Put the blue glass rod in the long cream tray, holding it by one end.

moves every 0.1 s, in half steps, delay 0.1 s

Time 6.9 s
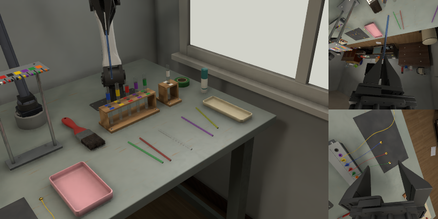C530 R373618366546588484534466412075 L457567472507576436599500510005

L624510506487480496500
L630522512487480496500
L633528517487480496500
L634530520485478495500
L633534524485478495500
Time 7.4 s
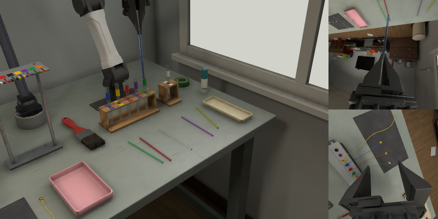C530 R373618366546588484534466412075 L482569475519570431597498525005

L630538527485478495500
L627542528485478495500
L626544528485478495500
L626550528487478496500
L626554528486476498500
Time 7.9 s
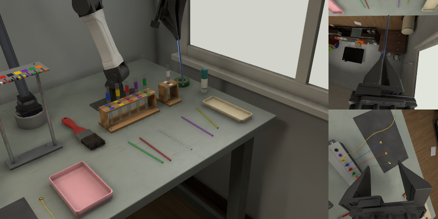C530 R373618366546588484534466412075 L509576480534561429591497541005

L625558529484476497500
L623562529484476497500
L619566530484478497500
L613572528484478497500
L603580527487478496500
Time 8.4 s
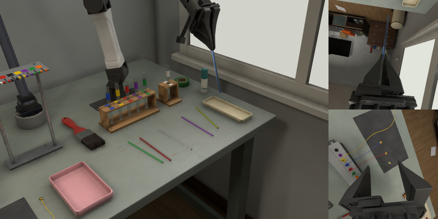C530 R373618366546588484534466412075 L535587486548553430583499556005

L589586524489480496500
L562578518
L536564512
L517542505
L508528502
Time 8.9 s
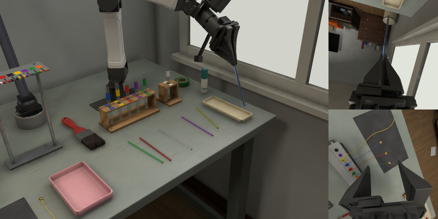C530 R373618366546588484534466412075 L551601490557546432576500565005

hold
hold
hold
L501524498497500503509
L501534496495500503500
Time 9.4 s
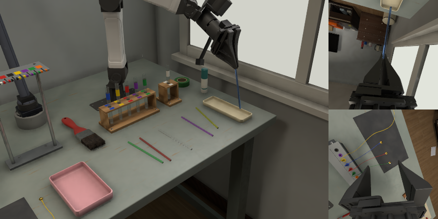C530 R373618366546588484534466412075 L552603490558546432576500565005

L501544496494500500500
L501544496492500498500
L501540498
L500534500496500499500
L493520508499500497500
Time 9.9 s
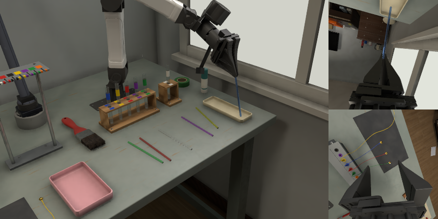C530 R373618366546588484534466412075 L552610490559542431576500565005

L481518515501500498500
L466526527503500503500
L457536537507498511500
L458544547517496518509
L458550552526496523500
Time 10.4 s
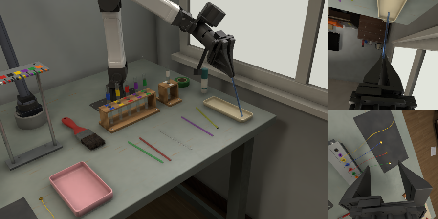C530 R373618366546588484534466412075 L549612494559542432576498565006

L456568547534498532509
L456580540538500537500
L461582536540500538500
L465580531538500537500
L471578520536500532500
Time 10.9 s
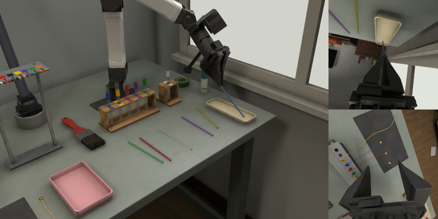C530 R373618366546588484534466412075 L541626502548568445576499565006

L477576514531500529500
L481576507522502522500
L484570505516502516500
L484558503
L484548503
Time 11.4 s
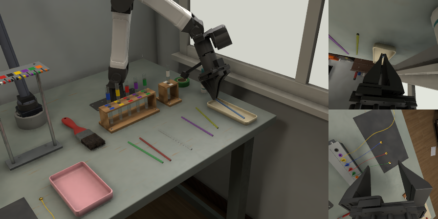C530 R373618366546588484534466412075 L538640505536583458576499565006

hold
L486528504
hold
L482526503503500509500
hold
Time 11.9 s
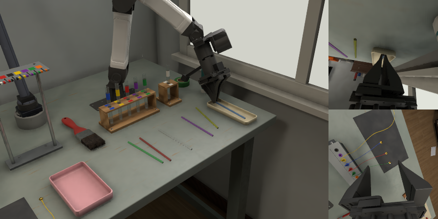C530 R373618366546588484534466412075 L538642504537583458576499565006

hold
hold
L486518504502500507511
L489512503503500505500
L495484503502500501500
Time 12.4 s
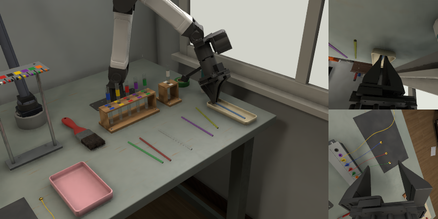C530 R373618366546588484534466412075 L538643505536583458576499565016

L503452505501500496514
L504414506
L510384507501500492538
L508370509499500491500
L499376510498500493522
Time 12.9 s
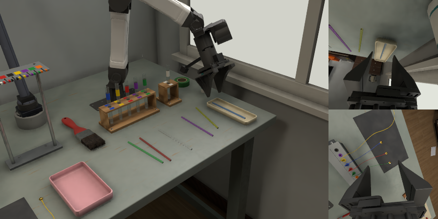C530 R373618366546588484534466412075 L537631505536583458576499565065

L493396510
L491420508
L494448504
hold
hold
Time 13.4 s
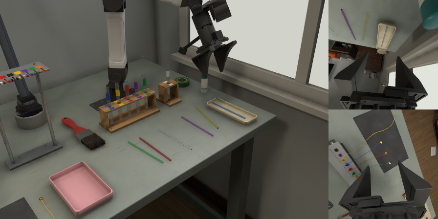C530 R373618366546588484534466412075 L536615507537583458576499565075

hold
hold
hold
hold
hold
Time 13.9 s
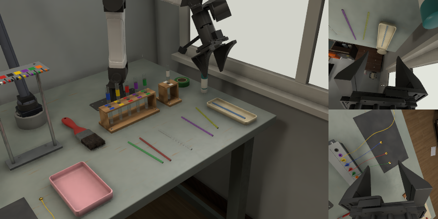C530 R373618366546588484534466412075 L536615507537583458576499565075

hold
hold
hold
hold
hold
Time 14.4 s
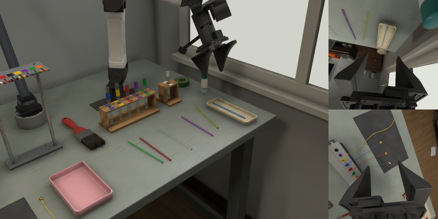C530 R373618366546588484534466412075 L536615507537583458576499565075

done
